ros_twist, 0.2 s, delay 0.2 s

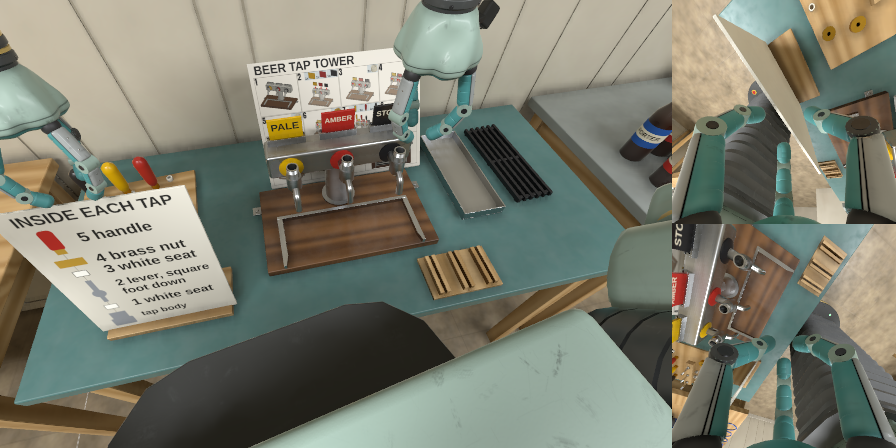R 395 -260 370, 0 0 -100, -99 14 0, 24, tips 0 -20 147, 17 10 147, -17 10 146. L 491 200 329, -21 3 -98, 97 -13 -21, 51, tips 0 34 146, 29 -16 146, -29 -17 146. Base. Head -21 54. Camera 94 -27 650, 54 -21 -81, -35 -94 0

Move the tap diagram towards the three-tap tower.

right_twist: {linear: {x: 0.000, y: 0.000, z: 0.000}, angular: {x: 0.00, y: 0.00, z: 0.00}}
right_gripper: {position: 0.023}
right_thumb: {thumb_x: 0.000, thumb_y: 0.000, thumb_z: 0.000}
right_index: {index_x: 0.000, index_y: 0.000, index_z: 0.000}
right_middle: {middle_x: 0.000, middle_y: 0.000, middle_z: 0.000}
left_twist: {linear: {x: -0.013, y: -0.001, z: -0.061}, angular: {x: 0.00, y: 0.00, z: 0.00}}
left_gripper: {position: 0.047}
left_thumb: {thumb_x: 0.000, thumb_y: 0.032, thumb_z: 0.012}
left_index: {index_x: 0.046, index_y: -0.030, index_z: 0.018}
left_middle: {middle_x: -0.038, middle_y: -0.022, middle_z: 0.018}
cmd_vel: {linear: {x: 0.000, y: 0.000}, angular: {z: 0.00}}
head: {pan: 0.00, tilt: 0.00}
